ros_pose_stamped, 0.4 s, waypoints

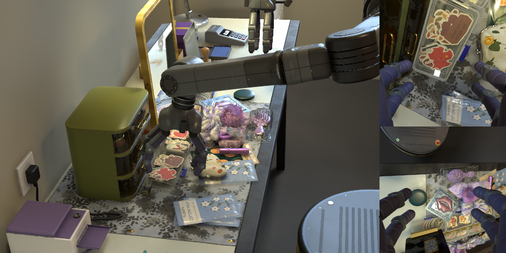R 438 -26 204, 0 32 -95, -2 95 32, 108, tips 22 -64 176, 22 64 176, -22 64 176, -22 -64 176. L 613 479 67, 20 10 -97, -91 -35 -22, 110, tips 22 65 176, 22 -64 176, -22 -65 176, -22 66 176. Camera 209 1842 991, 22 -84 -50, -97 -22 -5
right_pose: {position: {x: 0.4381, y: -0.0259, z: 0.2035}, orientation: {x: 0.008, y: -0.986, z: -0.165, w: 0.001}}
right_gripper: {position: 0.1083}
right_thumb: {thumb_x: 0.0221, thumb_y: -0.0636, thumb_z: 0.1763}
right_index: {index_x: 0.0221, index_y: 0.0639, index_z: 0.1760}
right_middle: {middle_x: -0.0221, middle_y: 0.0639, middle_z: 0.1760}
right_ring: {ring_x: -0.0221, ring_y: -0.0636, ring_z: 0.1761}
left_pose: {position: {x: 0.6127, y: 0.4786, z: 0.0667}, orientation: {x: -0.820, y: 0.561, z: -0.053, w: 0.099}}
left_gripper: {position: 0.1095}
left_thumb: {thumb_x: 0.0224, thumb_y: 0.0652, thumb_z: 0.1764}
left_index: {index_x: 0.0221, index_y: -0.0635, index_z: 0.1759}
left_middle: {middle_x: -0.0221, middle_y: -0.0645, middle_z: 0.1757}
left_ring: {ring_x: -0.0221, ring_y: 0.0656, ring_z: 0.1759}

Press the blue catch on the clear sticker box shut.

right_pose: {position: {x: 0.4381, y: -0.0264, z: 0.2033}, orientation: {x: 0.008, y: -0.986, z: -0.165, w: 0.001}}
right_gripper: {position: 0.1081}
right_thumb: {thumb_x: 0.0221, thumb_y: -0.0641, thumb_z: 0.1759}
right_index: {index_x: 0.0221, index_y: 0.0640, index_z: 0.1756}
right_middle: {middle_x: -0.0221, middle_y: 0.0640, middle_z: 0.1756}
right_ring: {ring_x: -0.0221, ring_y: -0.0639, ring_z: 0.1763}
left_pose: {position: {x: 0.6258, y: 0.4789, z: 0.0384}, orientation: {x: -0.819, y: 0.563, z: -0.052, w: 0.099}}
left_gripper: {position: 0.1109}
left_thumb: {thumb_x: 0.0224, thumb_y: 0.0660, thumb_z: 0.1768}
left_index: {index_x: 0.0221, index_y: -0.0652, index_z: 0.1761}
left_middle: {middle_x: -0.0221, middle_y: -0.0649, middle_z: 0.1757}
left_ring: {ring_x: -0.0221, ring_y: 0.0652, ring_z: 0.1759}
